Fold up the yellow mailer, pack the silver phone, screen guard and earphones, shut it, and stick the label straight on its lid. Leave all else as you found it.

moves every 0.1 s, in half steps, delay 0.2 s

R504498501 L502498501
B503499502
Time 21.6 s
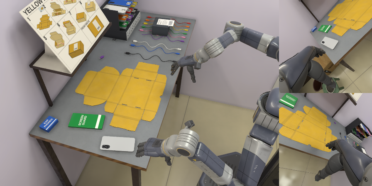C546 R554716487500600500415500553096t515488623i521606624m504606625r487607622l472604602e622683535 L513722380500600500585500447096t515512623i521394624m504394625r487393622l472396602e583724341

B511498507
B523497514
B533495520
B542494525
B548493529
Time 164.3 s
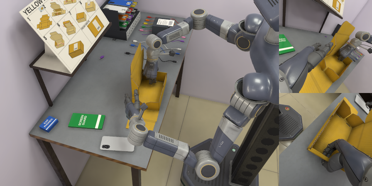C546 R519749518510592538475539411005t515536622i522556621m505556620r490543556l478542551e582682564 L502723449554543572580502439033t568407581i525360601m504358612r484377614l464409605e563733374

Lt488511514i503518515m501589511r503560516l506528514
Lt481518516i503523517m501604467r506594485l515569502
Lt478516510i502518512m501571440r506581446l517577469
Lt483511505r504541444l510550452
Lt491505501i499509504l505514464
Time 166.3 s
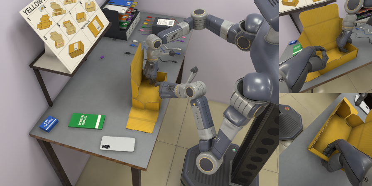C546 R519749518509592538475539411005t515536622i522556621m505556620r490543556l478542551e582682564 L533726471499590544593516468000t533422594i529390621m505459564r490462559l478463555e567739384

L530512575482490511500e443468609
L527516572486494506500e466472596
L524520567487498502500e480478584
L521518562489498503500e491480574
L519516556493498502500e499484560
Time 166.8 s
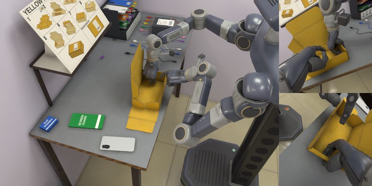C546 R519749518509592538475539411005t515536622i522556621m505556620r490543556l478542551e582682564 L540729490484595526594523476000t533422594i529390621m505459564r490462559l478463555e548730411

L515514548496500501500
L511512543
L508510538
L504506522
hold
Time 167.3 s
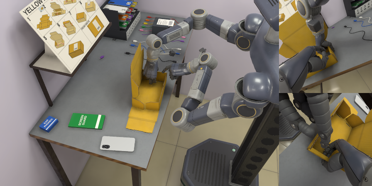C546 R519749518509592538475539411005t515536622i522556621m505556620r490543556l478542551e582682564 L545733505482596519594522476000t533422594i529390621m505459564r490462559l478463555e547726427

hold
hold
L500508500
L499514502
L499514502
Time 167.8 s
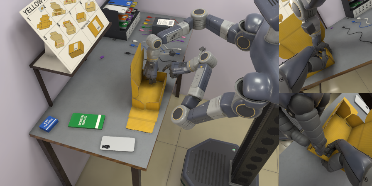C546 R519749518509592538475539411005t515536622i522556621m505556620r490543556l478542551e582682564 L546734508482596519594523476000t533422594i529390621m505459564r490462559l478463555e548726429

L499512502
L500510500
L500512500
L498514499
L498514499i500503501
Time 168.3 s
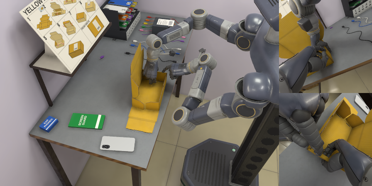C546 R519749518509592538475539411005t515536622i522556621m505556620r490543556l478542551e582682564 L546737508481596520594523476000t533422594i529389621m505459564r490462559l478463555e549727428

Li499504502
Li498504502
Li497505502
Li497506503
L497508497i497507503
L495508494i497507503
L495508490i496508503
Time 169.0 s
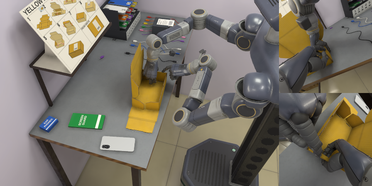C546 R519749518509592538475539411005t515536622i522556621m505556620r490543556l478542551e582682564 L546738508481596521594524475000t533422594i530387620m505459564r490462559l478463555e549728427

L495510490
L495512490i494509503
L496516493
L496518493i493509504
L496520493i493510504
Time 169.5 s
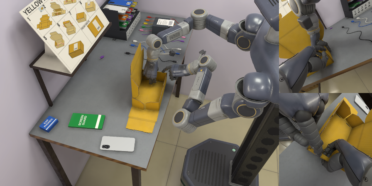C546 R519749518509592538475539411005t515536622i522556621m505556620r490543556l478542551e582682564 L545738508480596521593525474000t533422594i532388620m505459564r490462559l478463555e549728426

L494524492i492511504e499502496
L493526494
R505522506 L493528494i491513505
L492530493
L492530491i490515505
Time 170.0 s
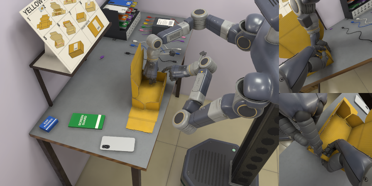C546 R519749518509592538475539411005t515536622i522556621m505556620r490543556l478542551e582682564 L545739508479595523593527474000t533422594i533386619m505459564r490462559l478463555e549729425

L492528491
Li489516506
Li489517506
Li488517506
Rt504525489i500496499m501497499 L492524491i488519507
Rt503520492i500498500m501499500r499501499 L493512494489494488500i487520507
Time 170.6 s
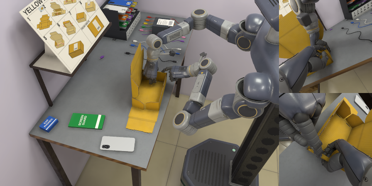C546 R519749518509592538475539411005t515536622i522556621m505556620r490543556l478542551e581682564 L545740508478595523592528474000t533422594i533384618m505459564r490462559l478463555e549729424

R505520504t503516495i500500501m501500502 L497498495488492490500i487521507
Rt502514496i500501501m500501502 L499488496488492490500i487522506
Rt502512496i500502501m500502502 L501482496490494491500i489522505
R506518502t501511497i500503502m500503502 L502494494489494495500i491519504
Rt501510497 L501506496490496497500i499505501
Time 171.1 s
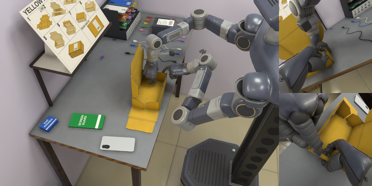C546 R519749518509592538475539411006t515536622i522556621m506556621r490543555l478542551e581682564 L545736508479596518593525474000t533422594i524395623m505459564r490462559l478463555e548727428

Rm500504502 L499512498494496498500i503495500
R504516501t501509497 L499516498496498499500i504494499
Rt501509498i501504502 L499514498i505493499
R504516499 L499512498498500501500i506492498
R504514499502498499500 L499512498i503491497
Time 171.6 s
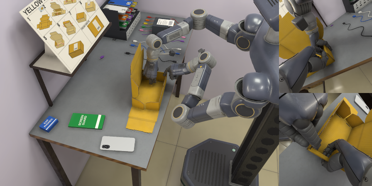C546 R519749518510592538475539411006t515535622i522556622m506557621r490543555l478542551e582682564 L545738507480597512594523475000t533422594i522400625m505459564r490462559l478463555e548726431

L498512499i504492497
R503514497t501508498 L498512499i504493497
L498512499i505495498e498498493
R503512497 L498512499i505497498
L498512499i505499499
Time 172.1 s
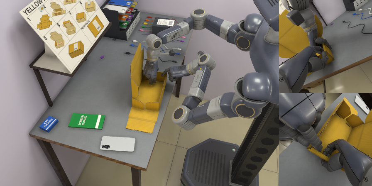C546 R519749518509592538476539411007t515535623i522557622m506558621r490543555l478542551e582682564 L544742507479597511594523476000t533422594i526390621m505459564r490462559l478463555e549727429

Li506500500
Li505500500
hold
Li504502501
L501500502
L502486501501502498500i504503501
R503510497 L502470499
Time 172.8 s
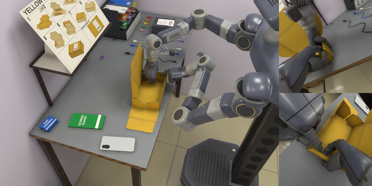C546 R519749518509592538476539411007t515535623i522557622m506558621r490543555l478542551e582682564 L544743507479597511594523476000t533422594i529387620m505459564r490462559l478463555e549727428

L504462499i504502500
L506462500502504501500
R503508497 L507474506
L507492510i501499500
R503508497 L504504507i497499500
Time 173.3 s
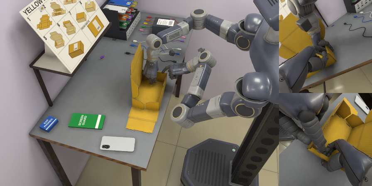C546 R519749518509592538476539411007t515535623i522557622m506558621r490543555l478542551e582682564 L545736507480597512594523476000t533422594i532391621m505459564r490462559l478463555e548725430

L499508502
R503506497 L499510498i497500500
L499512496
L499514496
R503504497 L499516496
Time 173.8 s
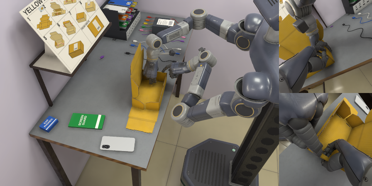C546 R519748518509592538476539411007t515536623i523558622m506559622r490543555l478542551e582682564 L545737508479597513594523475000t533422594i530389621m505459564r490462559l478463555e548725432

L497518495i497502501
L497520495
R503504497 L495522494497498495500e498502493
L493524494
R503502497 L493524494i495506503
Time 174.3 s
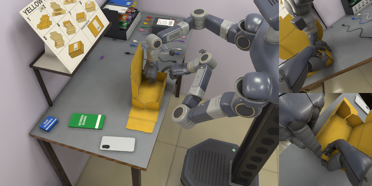C546 R519748519509592538476539411007t515536623i523558622m506559622r490543555l478542551e581681564 L545739509478596514593525475000t533422594i531384619m505459564r490462559l478463555e549726430

L494522492i494508504
Rt501507498i500499501m500497500 Li493509504
L498506491i493509504
Li492510504
Li492510504
L500504492i492511504
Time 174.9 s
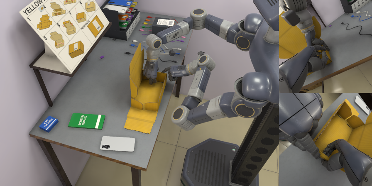C546 R520748518510592538476539411007t516537623i523559623m506559623r490543555l478542551e581681564 L544742509479597513593524474000t533422594i532388620m505459564r490462559l478463555e549727429

R502504501 L502492494i491511504
R502506501 L503480497i491510504
L502470499i492507502
R501508504 L500466500500496500500i495502501
L498468501498496501500i497499499
R501510502 L496472501494496500500i497497499
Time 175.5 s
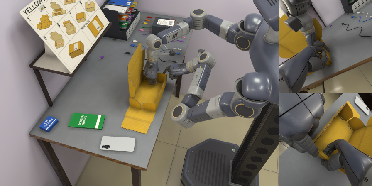C546 R520748517510592538476539411007t516537623i523559623m506559623r490543555l478542551e581681564 L545738509480597512594523474000t533422594i525398624m505459564r490462559l478463555e548725431

L499484502496498501500i504494498
Li506493498
hold
Li503497499
hold
